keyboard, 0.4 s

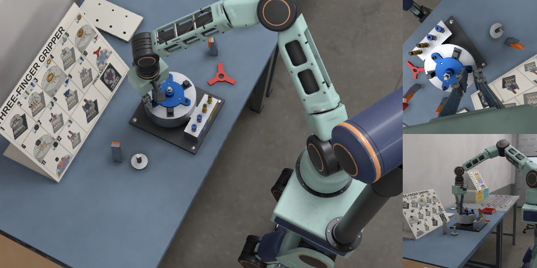R -124 1719 839, 0 100 0, -77 0 -64, 16. Base. Camera 1849, 1 92 39, 100 -1 0

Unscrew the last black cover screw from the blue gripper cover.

> e34
